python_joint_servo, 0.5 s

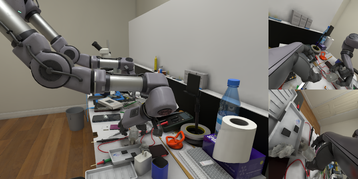R joints 30 6 54 47 -109 -164, 479 -196 37, 24 50 -84, -90 44 0, 52, tips 15 14 124, 24 80 125, 5 80 125, -11 40 66, -27 38 59. L joints 32 -9 52 59 -69 -15, 569 -39 125, -37 -78 -50, -91 42 0, 60, tips 15 -9 124, 24 -84 125, 5 -84 125, -11 -40 66, -27 -38 59. Torso joints 522. Base. Camera 319 -733 378, 28 92 -28, 96 -29 -1
right.servo_j([0.521, 0.106, 0.938, 0.827, -1.894, -2.867])
right.gripper.move(0.052)
right.move_thumb(0.015, 0.014, 0.124)
right.move_index(0.024, 0.080, 0.125)
right.move_middle(0.005, 0.080, 0.125)
right.move_ring(-0.011, 0.040, 0.066)
right.move_little(-0.027, 0.038, 0.059)
left.servo_j([0.566, -0.150, 0.910, 1.036, -1.196, -0.265])
left.gripper.move(0.060)
left.move_thumb(0.015, -0.009, 0.124)
left.move_index(0.024, -0.084, 0.125)
left.move_middle(0.005, -0.084, 0.125)
left.move_ring(-0.011, -0.040, 0.066)
left.move_little(-0.027, -0.038, 0.059)
torso.move(0.522)
base.move(0.000, 0.000, 0.000)

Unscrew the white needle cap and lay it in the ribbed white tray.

right.servo_j([0.551, 0.107, 0.844, 0.809, -1.865, -2.945])
right.gripper.move(0.053)
right.move_thumb(0.015, 0.012, 0.125)
right.move_index(0.023, 0.081, 0.125)
right.move_middle(0.005, 0.081, 0.126)
right.move_ring(-0.011, 0.040, 0.067)
right.move_little(-0.027, 0.038, 0.060)
left.servo_j([0.567, -0.150, 0.908, 1.037, -1.196, -0.266])
